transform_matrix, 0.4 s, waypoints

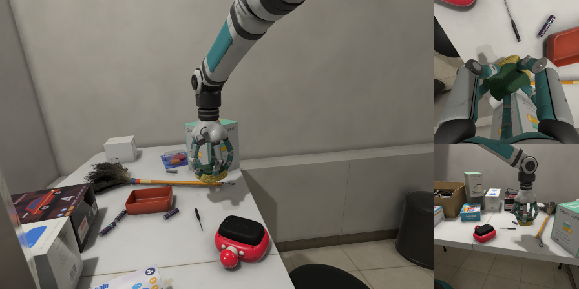R 526 -523 857, 4 -1 -100, 65 -75 4, 56, tips 0 -33 147, 40 -13 148, 21 31 148, -22 31 148, -41 -14 148. Camera 319 89 1129, 27 -91 -30, -96 -27 -6
matrix: 0.754 0.655 0.045 0.526 0.656 -0.755 -0.014 -0.523 0.024 0.040 -0.999 0.857; gripper: 0.056; thumb: 0.000 -0.033 0.147; index: 0.040 -0.013 0.148; middle: 0.021 0.031 0.148; ring: -0.022 0.031 0.148; little: -0.041 -0.014 0.148

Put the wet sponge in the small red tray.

matrix: 0.928 0.355 0.114 0.681 0.365 -0.928 -0.078 -0.471 0.078 0.114 -0.990 0.870; gripper: 0.042; thumb: 0.000 -0.031 0.147; index: 0.033 -0.010 0.146; middle: 0.019 0.027 0.146; ring: -0.019 0.027 0.146; little: -0.034 -0.011 0.146
